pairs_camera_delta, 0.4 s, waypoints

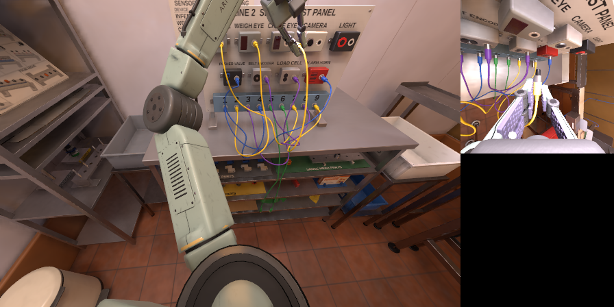R 196 -313 441, 60 34 72, 77 -48 -42, 13. Base. Head 10 45. Camera 1313, 0 -71 -71

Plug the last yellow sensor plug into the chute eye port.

position x=-1 y=-8 z=+18 rotation rx=-0.1 ry=-0.5 rz=-1.5 grip=-12 | base forward=+0 left=+0 turn_left=+0.0 | head pan=-0.1 tilt=-0.1
